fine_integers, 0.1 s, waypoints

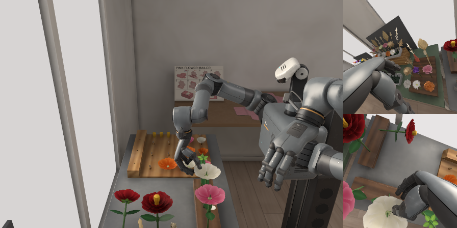R 472 132 232, -64 32 -70, 67 -22 -71, 25, tips 16 26 124, 25 67 125, 6 67 125, -13 40 67. L 299 478 472, 0 0 -100, -82 -58 -1, 96, tips 17 13 122, 29 -106 123, 6 -107 125, -18 -107 121. Base. Camera 594 1067 910, -3 -91 -42, -100 4 -1
47183,13175,23199,-19676,-13617,4841,2463,1635,2598,12389,2535,6724,12488,560,6698,12483,-1310,4017,6658,29947,47842,47168,-27837,14443,-43,9600,1686,1264,12196,2906,-10597,12349,560,-10689,12459,-1799,-10703,12099,0,0,0

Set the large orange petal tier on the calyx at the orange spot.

49113,12160,25128,-19677,-13617,4841,2494,1648,2575,12377,2529,6723,12497,560,6663,12464,-1312,4017,6669,29995,47824,47159,-27815,14488,-5,9600,1684,1264,12196,2906,-10597,12349,560,-10689,12459,-1799,-10703,12099,4,-1,2
